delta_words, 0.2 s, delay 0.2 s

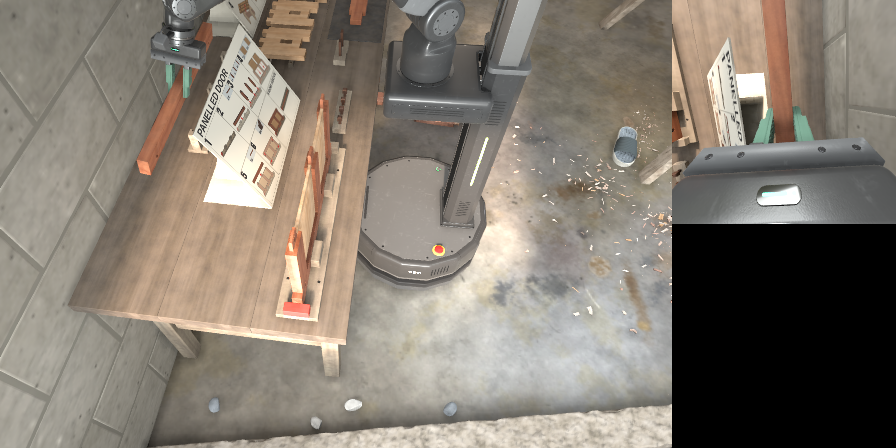R -386 778 897, -22 93 -28, -97 -18 14, 24. Base. Camera 1849, -1 83 55, 100 2 0

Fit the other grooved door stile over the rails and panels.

R right 65 up 37 near 68 tipright 2 close 24 B500500500
